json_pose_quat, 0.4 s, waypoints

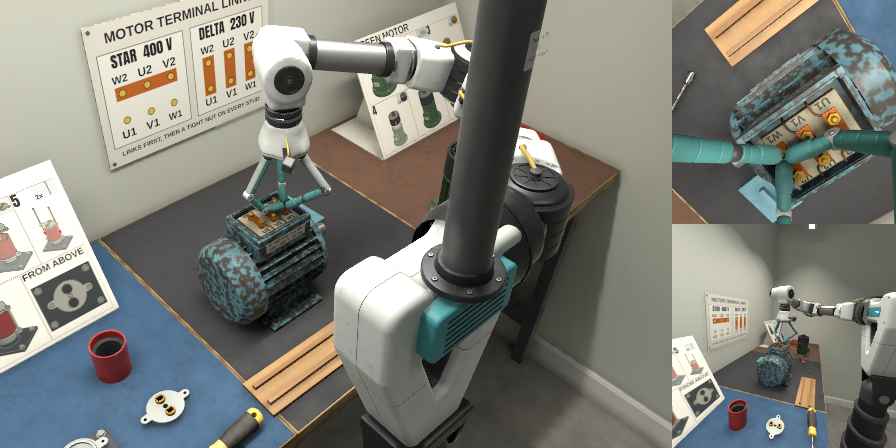R 444 -129 190, 0 0 -100, 90 44 0, 4, tips 0 -9 166, 7 4 166, -7 4 167. Base. Camera -266 443 947, 54 -54 -65, -67 -74 5
{"arm": {"position": [0.444, -0.129, 0.190], "rotation": [0.001, 0.529, 0.849, -0.002], "gripper": 0.004, "thumb": [0.000, -0.009, 0.166], "index": [0.007, 0.004, 0.166], "middle": [-0.007, 0.004, 0.167]}, "base": [0.000, 0.000, 0.000]}

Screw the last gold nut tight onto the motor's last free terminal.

{"arm": {"position": [0.443, -0.130, 0.188], "rotation": [0.001, 0.888, 0.460, -0.001], "gripper": 0.000, "thumb": [0.000, -0.003, 0.163], "index": [0.000, 0.000, 0.162], "middle": [0.000, 0.000, 0.163]}}
